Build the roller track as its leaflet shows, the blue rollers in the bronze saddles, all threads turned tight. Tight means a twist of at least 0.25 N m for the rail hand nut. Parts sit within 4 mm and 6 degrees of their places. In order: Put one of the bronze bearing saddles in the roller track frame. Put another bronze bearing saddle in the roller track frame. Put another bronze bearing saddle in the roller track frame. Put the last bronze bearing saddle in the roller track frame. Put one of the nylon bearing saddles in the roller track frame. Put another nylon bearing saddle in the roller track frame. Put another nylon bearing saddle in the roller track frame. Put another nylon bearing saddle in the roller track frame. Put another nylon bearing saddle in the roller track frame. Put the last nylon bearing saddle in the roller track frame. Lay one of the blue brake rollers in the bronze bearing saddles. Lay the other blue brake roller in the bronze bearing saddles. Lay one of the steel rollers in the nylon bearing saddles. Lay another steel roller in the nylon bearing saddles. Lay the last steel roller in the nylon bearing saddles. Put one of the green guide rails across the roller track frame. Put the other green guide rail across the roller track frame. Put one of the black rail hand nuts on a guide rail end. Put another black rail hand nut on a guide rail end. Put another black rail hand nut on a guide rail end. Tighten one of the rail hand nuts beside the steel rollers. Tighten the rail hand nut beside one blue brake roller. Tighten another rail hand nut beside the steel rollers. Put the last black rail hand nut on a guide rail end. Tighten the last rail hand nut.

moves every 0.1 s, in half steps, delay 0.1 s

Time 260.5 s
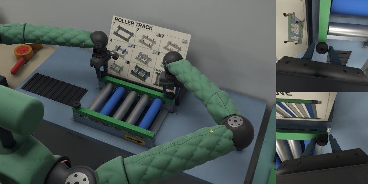C544 R535801559500600500600500492044e578729440 L450801599500600500451500413044e324730586

hold
R496498499498500499460 L498498499500500500460
R497496497498500499460 L498498499500500500460
R497496497500500500460 L498496499500500500460
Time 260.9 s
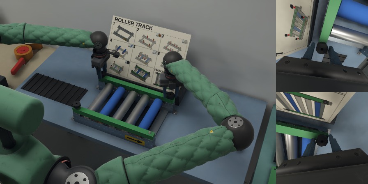C544 R535801559500600500600500503040e578729441 L450801599500600500461500408044e324730586

L496496499500500500465
hold
hold
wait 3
R497496497500546500500e494496515 L496496499500544500500e512508502
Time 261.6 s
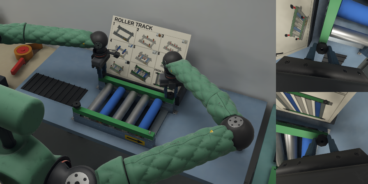C544 R535801559501600500600499503034e578729441 L450801599500600500461500408034e324730586

R497496497500590500500 L496496499500590500500
R496496499502610501500e494494517 L496496499500610500500
R496496499502610501500 L496496499500610500500
R496496499502610501500e494494515 L498496499500608500500
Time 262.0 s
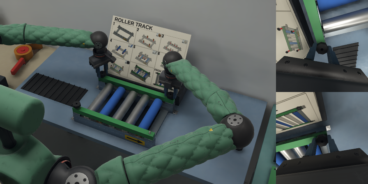C544 R535801559501600500584499446034e577727441 L450801599500600500415500447034e324731586

R496496499502610501500 L498496499500610500500
R496496499502610501500e494494515 L498496499500610500500e509520504
R496496499503612499500 L498496499501610498500
R496496499503610499500 L498496499501608498500e509518504
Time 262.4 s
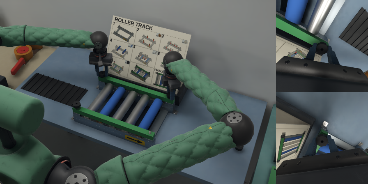C544 R535802559500600499520499402034e577725441 L450801599500600500403500523034e324734587

R496496499503610499500e492490516 L498496499501610498500
R496496499503608499500 L498496499499608497500
R496496499501608498500 L498498499499608497500e509518504
R496496499501610498500 L498498499499610497500
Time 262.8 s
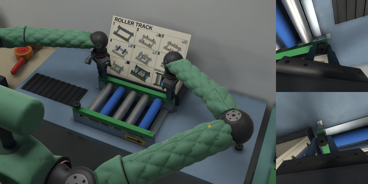C544 R535802559499600499443499418034e576722441 L450802599500600500448500586034e324736587

R496496500501610498500e491488518 L498498499499610497500
R497496501501610498500 L499498497499610497500
R497496501501608498500 L499498497498608499500e514514503
R498496499499610497500 L499498497498610499500
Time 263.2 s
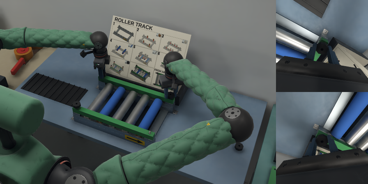C544 R535802559499600500401499483034e575719441 L450802599500600500525500597034e324738587

R498496499499608497500e490486522 L499498497498610499500
R497496501499606497500 L499498497498608499500
R497496501499608497500 L497498497498608499500
R498496499499610497500e487484523 L499498497498610499500e510514502
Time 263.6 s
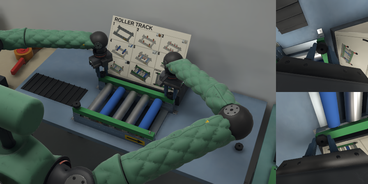C544 R535802559499600500419499558034e574716441 L450802599500600500587500549034e324740588

R498496499499610497500 L499498497498610499500
R498496499498610499500e486482525 L497498497498610499500
R498496499498606499500 L497498497498606499500
R498496499500482500500 L496498499500482500500
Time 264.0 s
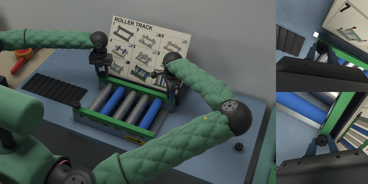C544 R535802559500600501482499598034e573712442 L450802599500600500597500474034e324741588

hold
hold
hold
hold
